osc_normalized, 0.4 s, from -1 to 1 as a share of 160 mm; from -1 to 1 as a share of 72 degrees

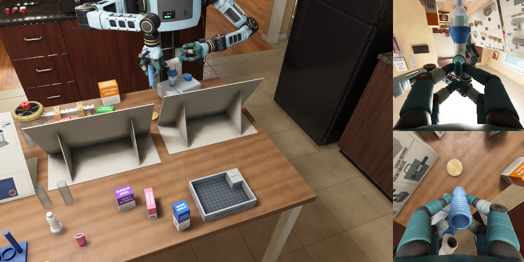R 465 -238 1062, 0 -1 -100, -75 -66 0, 18, tips 19 -16 131, 19 19 130, -19 3 129, -19 -7 129. L 395 -67 1089, 19 -98 0, 98 19 3, 7, tips 19 12 130, 19 -12 131, -19 -6 130, -19 5 130. Base. Camera 1576 -543 1731, -68 32 -66, 40 91 3

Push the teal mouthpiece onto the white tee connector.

[0.000, 0.000, 0.000, 0.000, 0.000, 0.000, 0.94, 0.000, 0.000, 0.000, 0.000, 0.000, 0.000, 0.000, 0.000, 0.000, 0.000, 0.000, 0.000, 0.000, 0.000, 0.000, 0.000, 0.000, 0.000, 0.78, 0.000, 0.098, 0.034, 0.006, -0.159, 0.076, 0.000, -0.134, 0.064, 0.000, 0.133, 0.064, 0.000, 0.000, 0.000]
